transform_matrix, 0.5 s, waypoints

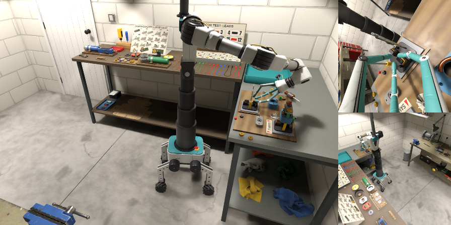R 454 -131 930, -74 21 -64, 62 -18 -77, 21, tips 0 -15 198, 16 7 199, -16 8 199. Base. Camera 22 -1445 1658, -9 83 -54, 100 9 -2
matrix: 0.275 0.617 -0.738 0.454 0.962 -0.175 0.212 -0.131 0.001 -0.768 -0.641 0.930; gripper: 0.021; thumb: 0.000 -0.015 0.198; index: 0.016 0.007 0.199; middle: -0.016 0.008 0.199
base: 0.000 0.000 0.000

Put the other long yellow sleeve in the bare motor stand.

matrix: 0.275 0.615 -0.738 0.455 0.961 -0.175 0.213 -0.131 0.001 -0.768 -0.640 0.945; gripper: 0.032; thumb: 0.000 -0.024 0.199; index: 0.021 0.012 0.199; middle: -0.021 0.012 0.200
